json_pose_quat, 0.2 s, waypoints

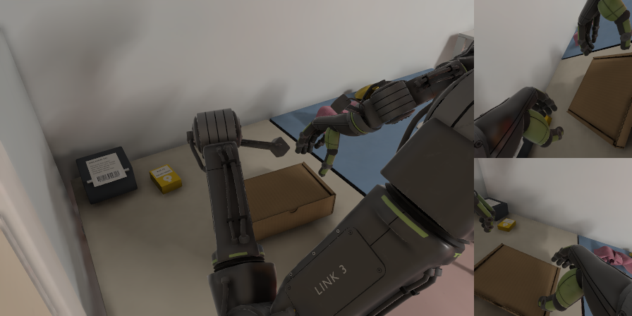R 428 60 122, 7 37 -93, 99 -13 3, 75, tips 15 2 124, 21 92 125, 4 92 125, -13 92 122, -27 91 108. L 471 265 146, 21 6 -98, -79 60 -13, 33, tips 15 -23 124, 21 -71 125, 4 -71 125, -12 -72 122, -28 -74 109. Base. Camera -68 534 616, 71 -40 -59, -51 -86 -3
{"right": {"position": [0.428, 0.060, 0.122], "rotation": [0.115, -0.738, -0.648, -0.151], "gripper": 0.075, "thumb": [0.015, 0.002, 0.124], "index": [0.021, 0.092, 0.125], "middle": [0.004, 0.092, 0.125], "ring": [-0.013, 0.092, 0.122], "little": [-0.027, 0.091, 0.108]}, "left": {"position": [0.471, 0.265, 0.146], "rotation": [0.109, -0.449, 0.887, -0.020], "gripper": 0.033, "thumb": [0.015, -0.023, 0.124], "index": [0.021, -0.071, 0.125], "middle": [0.004, -0.071, 0.125], "ring": [-0.012, -0.072, 0.122], "little": [-0.028, -0.074, 0.109]}, "base": [0.000, 0.000, 0.000]}

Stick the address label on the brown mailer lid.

{"right": {"ring": [-0.013, 0.093, 0.122], "little": [-0.027, 0.094, 0.107]}, "left": {"position": [0.486, 0.311, 0.141], "rotation": [0.149, -0.485, 0.858, -0.074], "thumb": [0.014, -0.022, 0.124], "index": [0.021, -0.070, 0.125], "middle": [0.004, -0.072, 0.125], "little": [-0.028, -0.075, 0.109]}}
